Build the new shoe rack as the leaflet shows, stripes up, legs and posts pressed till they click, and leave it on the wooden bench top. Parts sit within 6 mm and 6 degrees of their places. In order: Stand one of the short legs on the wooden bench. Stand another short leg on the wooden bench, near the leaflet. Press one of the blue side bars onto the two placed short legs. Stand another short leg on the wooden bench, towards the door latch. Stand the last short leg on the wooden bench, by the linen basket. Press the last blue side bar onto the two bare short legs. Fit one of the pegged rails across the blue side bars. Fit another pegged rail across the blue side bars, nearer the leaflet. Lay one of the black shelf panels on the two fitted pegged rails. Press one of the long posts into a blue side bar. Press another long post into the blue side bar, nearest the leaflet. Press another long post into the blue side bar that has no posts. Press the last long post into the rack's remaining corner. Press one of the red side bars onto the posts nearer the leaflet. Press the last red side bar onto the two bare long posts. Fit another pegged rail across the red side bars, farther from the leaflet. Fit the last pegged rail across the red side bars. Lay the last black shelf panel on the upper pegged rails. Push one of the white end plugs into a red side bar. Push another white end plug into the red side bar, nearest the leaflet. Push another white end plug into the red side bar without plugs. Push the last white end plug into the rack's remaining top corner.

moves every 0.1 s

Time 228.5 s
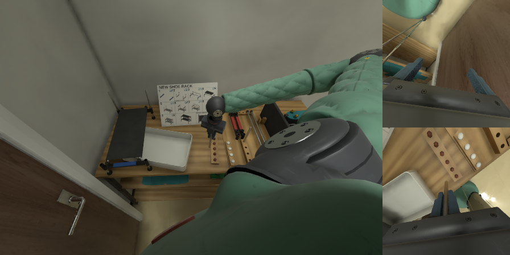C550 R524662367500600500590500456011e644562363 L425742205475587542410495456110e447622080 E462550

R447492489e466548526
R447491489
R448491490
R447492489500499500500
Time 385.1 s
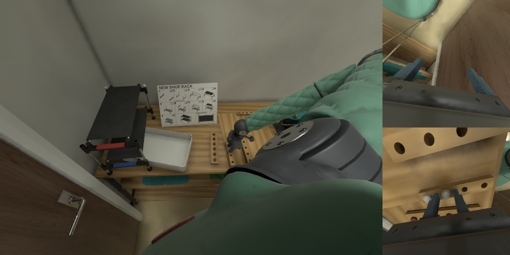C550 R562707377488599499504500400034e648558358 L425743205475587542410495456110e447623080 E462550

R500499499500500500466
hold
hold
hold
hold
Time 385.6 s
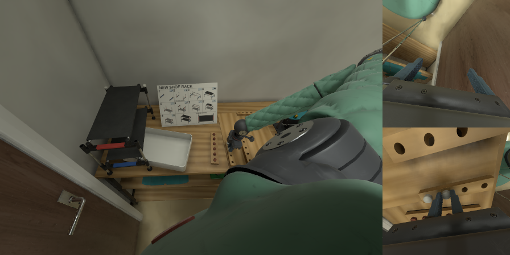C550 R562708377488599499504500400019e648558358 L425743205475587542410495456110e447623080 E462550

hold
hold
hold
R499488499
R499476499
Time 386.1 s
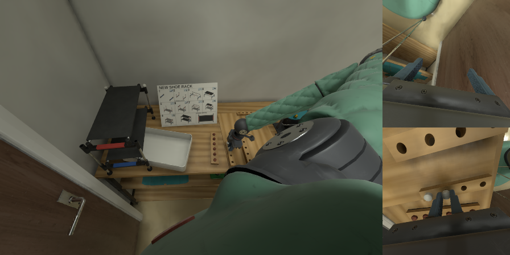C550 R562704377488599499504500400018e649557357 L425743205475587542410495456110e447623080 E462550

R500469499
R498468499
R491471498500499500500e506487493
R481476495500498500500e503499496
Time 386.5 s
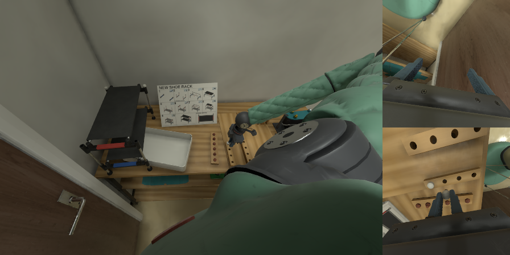C550 R560692377488599499505500400018e651548354 L425743205475587542410495456110e447623080 E462550

R468477493500497500500e499506502
R458475491500496500500
R453474490500496500500
R451474489500496500500
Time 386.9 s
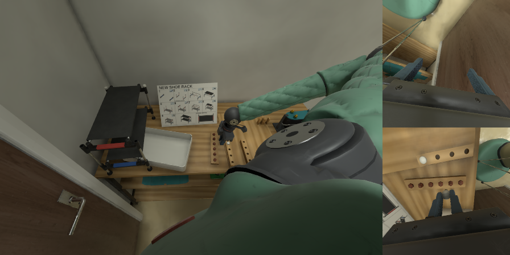C550 R542682373488599499511500401018e650553357 L425743205475587542410495456110e447623080 E462550

R450473489500496500500
R450473490500496500500
R452474489500495500500
R451474489500495500500
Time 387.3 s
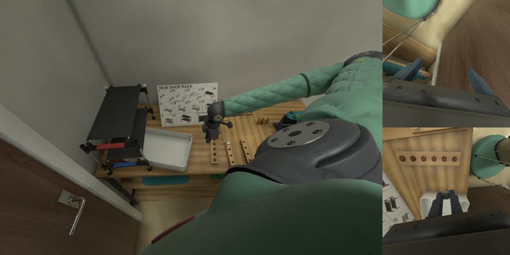C550 R520670369488599498518500402018e643564364 L425743205475587542410495456110e447623080 E462550

R451474489500495501500
R451474489500496501500
R451473488500496500500
R451473489500495500500
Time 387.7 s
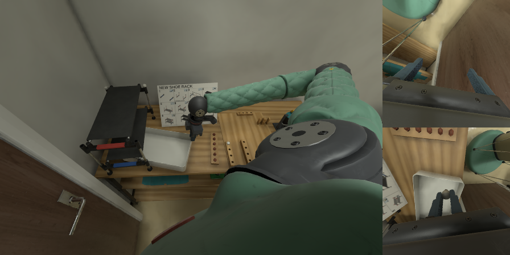C550 R499659364488599497525500403018e630578373 L425743205475587542410495456110e447623080 E462550

R452474489500495500500e458525525
R451474489500496500500
R452474489500496500500
R453474489500496500500
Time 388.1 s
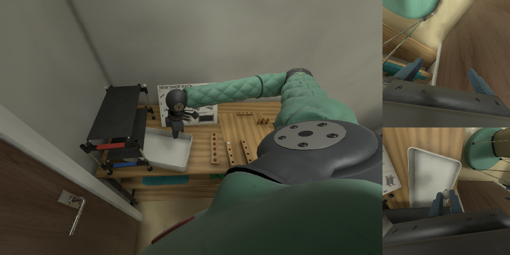C550 R478648360489599496531499405018e610589384 L425743205475587542410495456110e448622080 E462550

R453474488501495500500
R453475488501495500500
R451474488500496500500
R452474489500496501500e442507516
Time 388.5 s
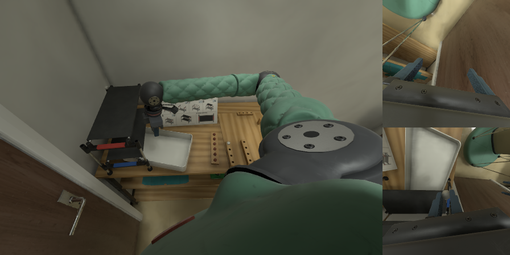C550 R457637355489599495538500407018e585597392 L426743205475587542410495456110e448622080 E462550

R452474489500496501500e441503514
R453474489500496500500
R452473489500495500500
R453474489500495501500
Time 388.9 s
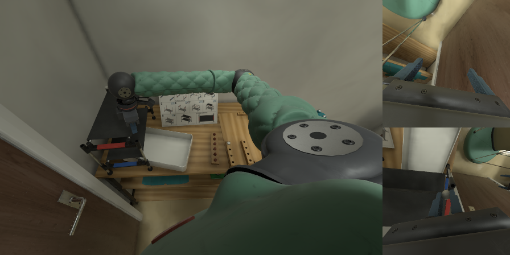C550 R436626351489599494544500410018e559597398 L426743205475587542410495456110e449622080 E462550

R452474489500496501500
R453474489500496500500
R452473489501495500500
R453474489501495501500
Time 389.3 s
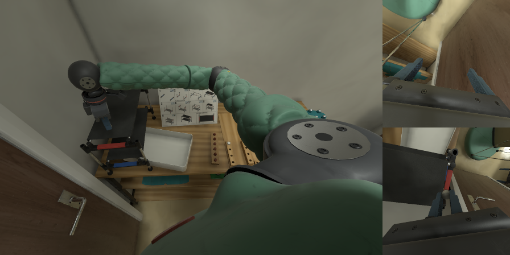C550 R415615347490599494550500413018e534594399 L426743205475587542410495456110e450622080 E462550

R454475489500496501500
R453476490500496501500
R453484490500496501500
R454494490500496501500
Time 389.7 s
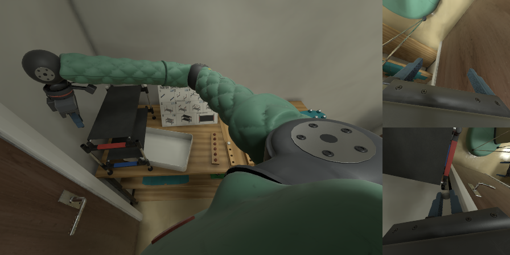C550 R393607342490599493556500417018e511590396 L426743205475587542410495456110e450622080 E462550

R461511492500496500500e464500488
R471526494500497501500e476507489
R482539496500498501500
R492544498
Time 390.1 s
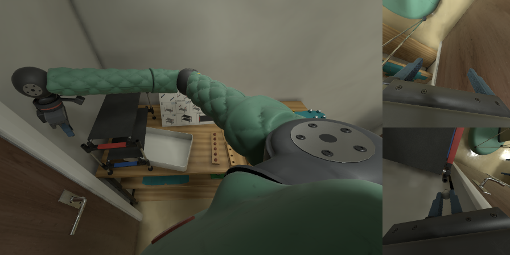C550 R381620340491599492559499419018e500593391 L427743205475587542410495456110e451622080 E462550

R498534499
R501523500
R502511500
hold
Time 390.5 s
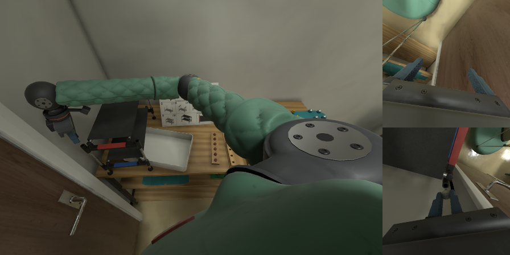C550 R381629340490599493559500419018e501599389 L427743205475587542410495456110e450622080 E462550

R501498499
hold
hold
hold
R503498500
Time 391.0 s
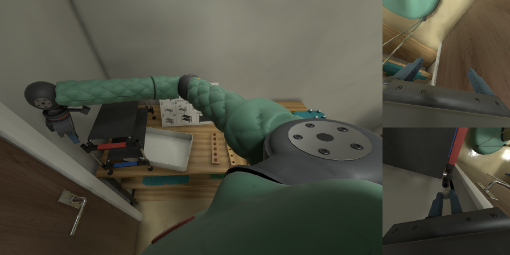C550 R381629340490599493559500419018e501598390 L427743205475587542410495456110e450622080 E462550

R504498501
hold
hold
hold
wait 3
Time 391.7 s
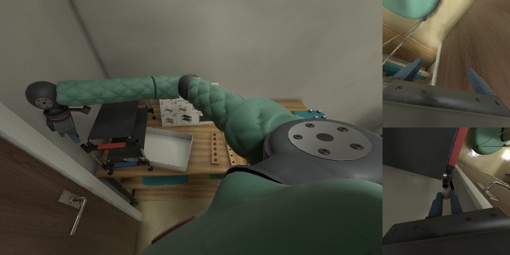C550 R381629340490599493559500419018e501598390 L427743205475587542410495456110e450622080 E462550

R502506500
R502513500
R502514499
R501511499
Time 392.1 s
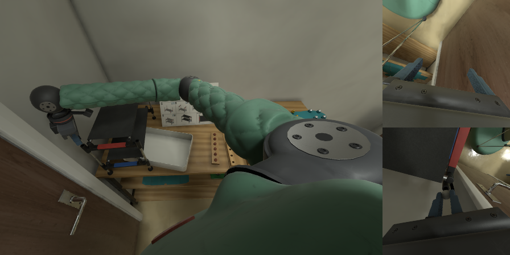C550 R381634340490599492559500419018e502601389 L427743205475587542410495456110e450622080 E462550

R501509500
R502508500
R502508500
R502511500
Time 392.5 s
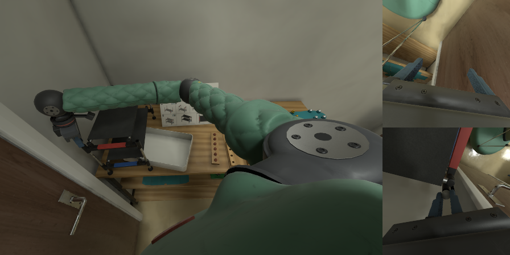C550 R381637340490599493559500419018e503603389 L426743205475587542410495456110e450622080 E462550

R502513500
R502514500
R502513500
hold
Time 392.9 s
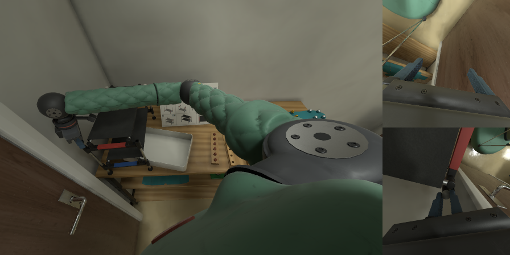C550 R380640340489599493559500419018e502604389 L426743205475587542410495456110e449623081 E462550

hold
R502506500
R502503500
R502501500
R502499500501500499513
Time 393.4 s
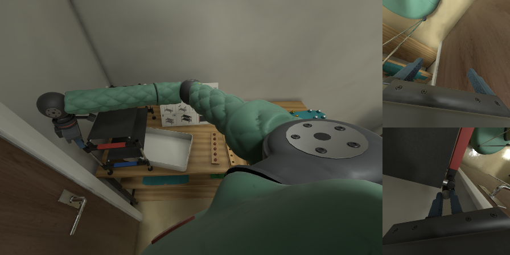C550 R381639340490599492559500419018e503604388 L426743205475587542410495456110e450622080 E462550

hold
hold
hold
R502497500
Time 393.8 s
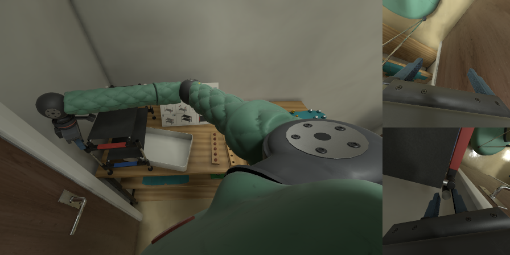C550 R381640340491599493559500419031e503603388 L427743205475587542410495456110e450622080 E462550

hold
hold
hold
R501488499
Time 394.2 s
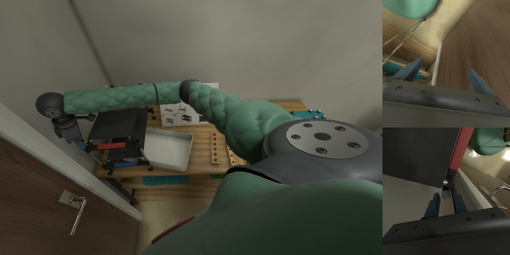C550 R381639340491599493559500419031e503603388 L427743205475587542410495456110e450622080 E462550

R501476499
R501462500
R503455500500500500503e493478506
R505455500e495478506
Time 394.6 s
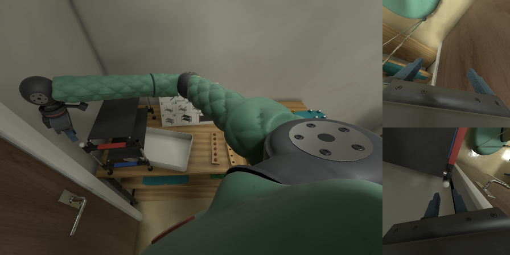C550 R381622340490599493559500419033e500596390 L427743205475587542410495456110e450622080 E462550

R510465502500502500500e501484506
R523480506499506500500
R538493510499509499500
R548504513500511499500
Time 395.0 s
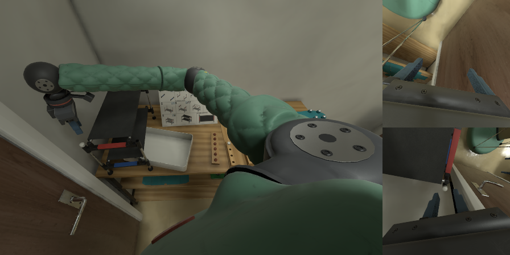C550 R393616343490599494551499414034e508593394 L427743205475587542410495456110e451622080 E462550

R552511513500513499500
R553515513500513499500
R551518513499513499500
R550519513499513499500
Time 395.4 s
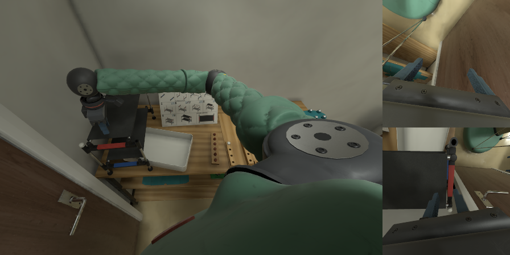C550 R415623349490599495532499405034e530598397 L426743205475587542410495456110e450622080 E462550

R550519513500513498500
R551518513500512498500
R551518513500512499500e557501498
R552519514500513499500e559499496
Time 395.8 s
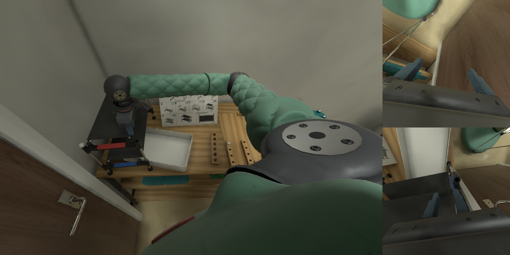C550 R437632355491600497513498401034e555600397 L426743205475587542410495456110e449622080 E462550

R551519513499513499500
R552519513499513498500
R551519513500513498500
R550519513500512499500
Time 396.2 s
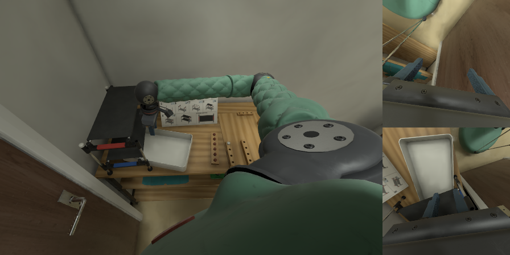C550 R459641361492600498493498400034e581599393 L426743205475587542410495456110e449622080 E462550

R550519512500512499500
R550518512500513498500
R550518512500513499500
R550518512500513499500
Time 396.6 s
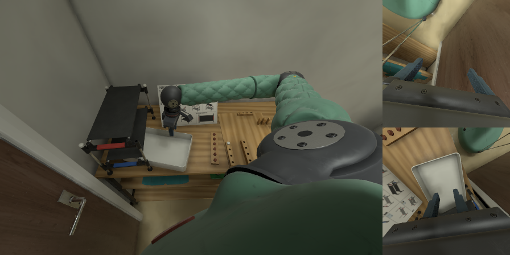C550 R481650367494600499474497404034e605593385 L425743205475587542410495456110e448622080 E462550

R551519512500513499500
R550518512500512499500
R549518512500512498500
R549518512500513498500
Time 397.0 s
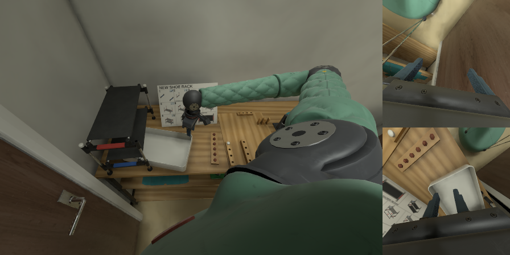C550 R503659373496600500456498410034e626582376 L425743205475587542410495456110e448623080 E462550

R549518512499513499500
R549518512500513499500
R551518512500513499500
R551518512500513499500
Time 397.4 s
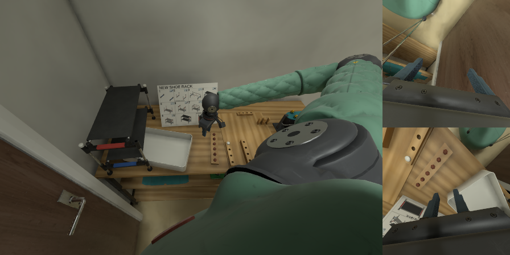C550 R525667379497600500439498421034e640567366 L425743205475587542410495456110e447623080 E462550

R551519512500513499500
R550520512500513499500
R548520512500512499500
R548523512500512498500
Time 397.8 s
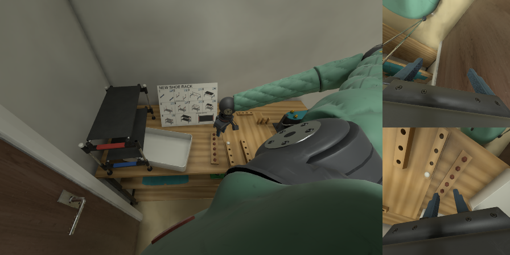C550 R546677385498600500425499434034e648554359 L425743205475587542410495456110e447623080 E462550

R544526511500511498500
R538531509500510499500
R531534507500508499500
R517528503500505499500
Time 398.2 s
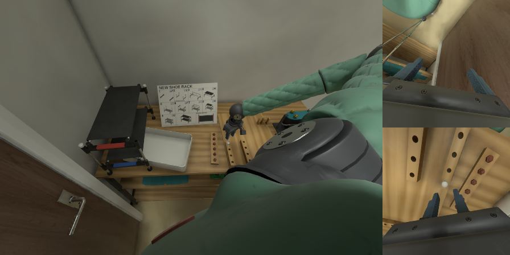C550 R562691389500600500416500445034e649552357 L425743205475587542410495456110e447623080 E462550

R507520501
R502509500
R500501499
hold
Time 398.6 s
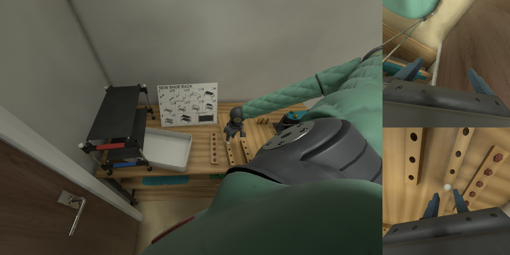C550 R563696389500600500416500446034e649555358 L425743205475587542410495456110e447623080 E462550

hold
hold
hold
R498499499
R497499498
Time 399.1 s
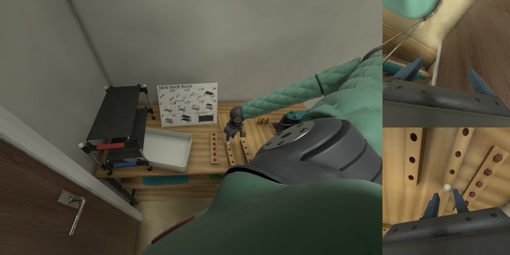C550 R563696389500600500416500446034e649555358 L425743205475587542410495456110e447623080 E462550

hold
hold
hold
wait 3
R499506499
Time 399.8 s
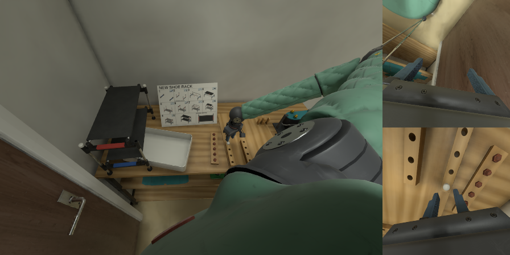C550 R562696389500600500416500446034e648555358 L425743205475587542410495456110e447623080 E462550

R499514498
R500519498
R501521499
R500518498
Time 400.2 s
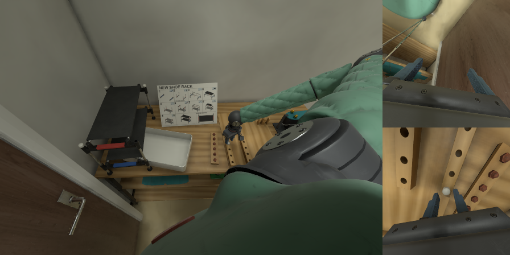C550 R562704389500600500416500446034e647561360 L425743205475587542410495456110e447623080 E462550

R500513498
R500505499
R499500499
hold
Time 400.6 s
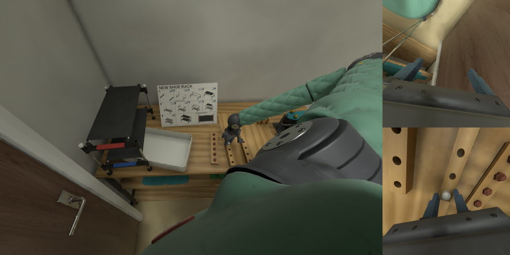C550 R562708388500600500416500446034e646564360 L425743205475587542410495456110e447623080 E462550

hold
R500498499501500500466
hold
hold
R499499499
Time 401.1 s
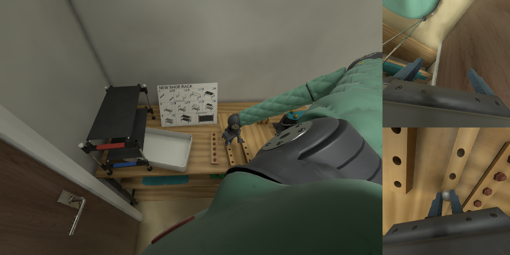C550 R562708388500600500416500446019e646564360 L425743205475587542410495456110e447623080 E462550

hold
hold
hold
R500489499
R499478499
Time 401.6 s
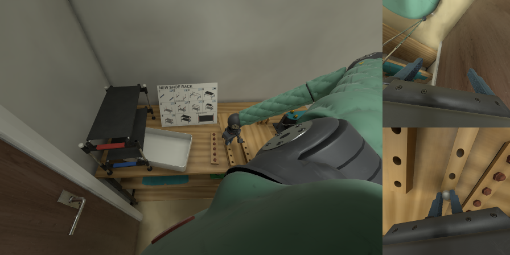C550 R562706388500600500416500446019e646563360 L425743205475587542410495456110e447623080 E462550

R495470497500499500500
R488467494500497500500
R475469490500494500500
R464474487500491500500
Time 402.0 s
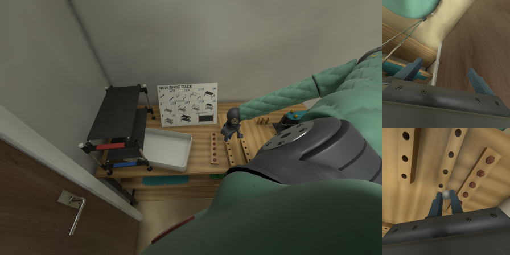C550 R556693387500600501419500442019e647557359 L425743205475587542410495456110e447623080 E462550

R457476485500489500500
R454474484499488500500
R454474483499488500500
R455475484500489500500e485518514
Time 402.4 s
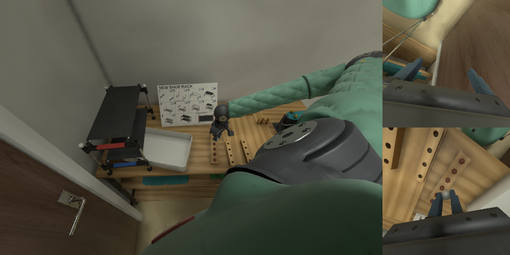C550 R537683380500600500430500429019e644565363 L425743205475587542410495456110e447623080 E462550

R455475484500489500500e482519516
R449471482500487500500e478525518
R452474483500488500500
R455476484500488500500
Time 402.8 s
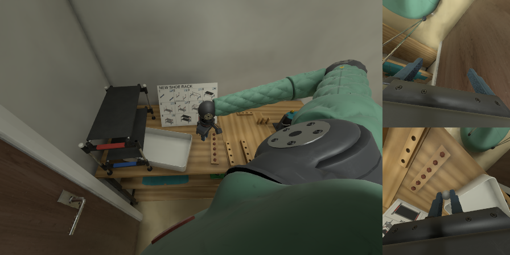C550 R517672373500600500444500417019e635575370 L425743205475587542410495456110e447623080 E462550

R454474484500488500500
R455475483500489500500
R454474483500489501500
R455475483500489500500
